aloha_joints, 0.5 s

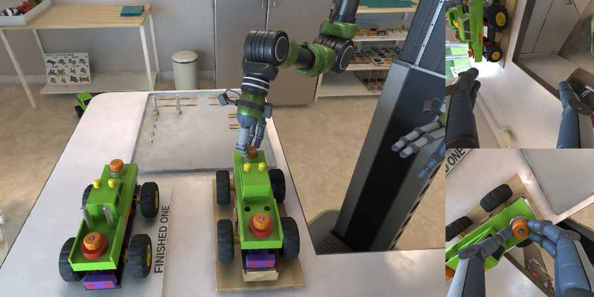R joints -8 5 109 11 -78 164, 536 -142 1087, -3 -2 -100, -91 -42 3, 26, tips 0 -21 143, 12 22 146, -12 21 146. L joints -21 -40 145 0 -100 1, 298 141 1100, 65 -24 -72, -68 25 -69, 126, tips 0 75 145, 12 -74 147, -12 -74 147. Torso joints 831. Base. Camera 965 287 1567, -49 -61 -63, -78 63 0
[-0.360, -0.704, 2.523, -0.002, -1.749, 0.010, 1.00, 0.000, 0.075, 0.145, 0.012, -0.074, 0.147, -0.012, -0.074, 0.147, -0.132, 0.096, 1.909, 0.186, -1.363, 2.860, 0.20, 0.000, -0.021, 0.143, 0.012, 0.022, 0.146, -0.012, 0.021, 0.146, 0.831, 0.000, 0.000, 0.000]

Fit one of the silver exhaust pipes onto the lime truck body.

[-0.360, -0.704, 2.523, -0.002, -1.748, 0.010, 1.00, 0.000, 0.075, 0.145, 0.012, -0.074, 0.147, -0.012, -0.074, 0.147, 0.094, 0.047, 1.993, 0.250, -1.410, 2.778, 0.09, 0.000, -0.010, 0.141, 0.012, 0.011, 0.144, -0.012, 0.013, 0.144, 0.831, 0.000, 0.000, 0.000]
